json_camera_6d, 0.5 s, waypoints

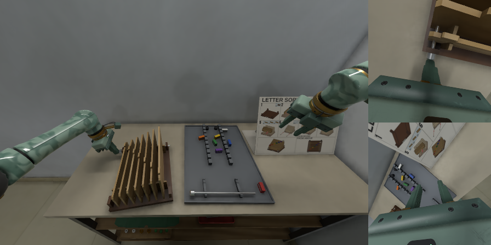R 380 21 458, 0 51 86, 77 55 -33, 40. L -341 145 641, 23 73 64, 16 62 -77, 0. Base. Head 0 39. Camera 1341, 0 -78 -63
{"right": {"position": [0.380, 0.021, 0.458], "rotation": [0.640, -0.659, 0.395, 0.769, 0.549, -0.328], "gripper": 0.040}, "left": {"position": [-0.341, 0.145, 0.641], "rotation": [0.961, -0.277, -0.020, 0.162, 0.619, -0.768], "gripper": 0.000}, "base": [0.000, 0.000, 0.000], "head": [0.002, 0.681]}

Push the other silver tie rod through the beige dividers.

{"right": {"position": [0.380, 0.022, 0.458], "rotation": [0.640, -0.659, 0.395, 0.768, 0.550, -0.327], "gripper": 0.040}, "left": {"position": [-0.349, 0.145, 0.639], "rotation": [0.960, -0.277, -0.023, 0.161, 0.620, -0.768], "gripper": 0.000}, "base": [0.000, 0.000, -0.001], "head": [0.002, 0.681]}
